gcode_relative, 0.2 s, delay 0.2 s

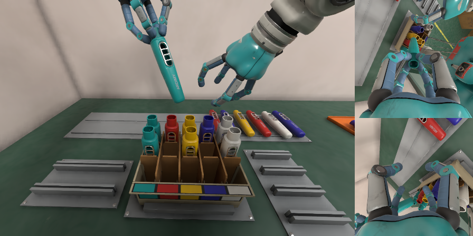R 464 -96 189, 43 36 -83, -90 25 -36, 64, tips 0 -39 123, 39 0 123, 0 39 123, -40 0 123. L 469 46 304, -37 -36 -86, -10 -90 42, 16, tips 0 15 123, 16 0 122, 0 -14 123, -14 0 123. Base. Head 0 34. Camera 166 1 306, 83 0 -56, 0 -100 0

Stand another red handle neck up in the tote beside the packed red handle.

T1 G91 G1 X17.9 Y-6.0 Z-28.1 A-3.5 B7.5 C-8.9 S64.4
T2 G91 G1 X-49.1 Y-1.6 Z5.9 A4.8 B-8.1 C-10.7 S0.7
